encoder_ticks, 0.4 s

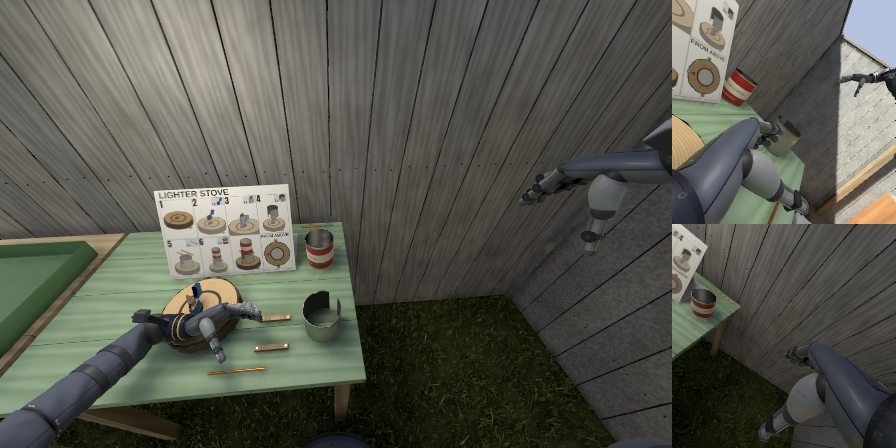R joints 36 124 -14 127 112 -59 27, 373 -379 421, 0 0 -100, 100 0 0, 96, tips 15 -12 123, 21 106 124, 4 106 125, -13 107 122, -28 104 102. L joints 17 50 -41 75 150 -78 -35, 389 201 94, -59 -80 -11, -78 60 -14, 96, tips 15 10 124, 21 -106 124, 4 -101 125, -13 -100 123, -29 -98 105. Torso joints 749. Base. Camera 134 -8 649, 75 -7 -65, -9 -100 0
2461,3459,1888,3496,3317,1371,2358,96,15,-12,123,21,106,124,4,106,125,-13,107,122,-28,104,102,2246,2617,1577,2906,3758,1166,1653,96,15,10,124,21,-106,124,4,-101,125,-13,-100,123,-29,-98,105,749,0,0,2048

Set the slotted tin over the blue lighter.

2461,3459,1888,3496,3317,1371,2358,96,15,-12,123,21,106,124,4,106,125,-13,107,122,-28,104,102,2239,2625,1581,2926,3754,1191,1653,79,15,-1,124,21,-89,125,4,-94,125,-13,-95,121,-28,-96,107,749,0,0,2048
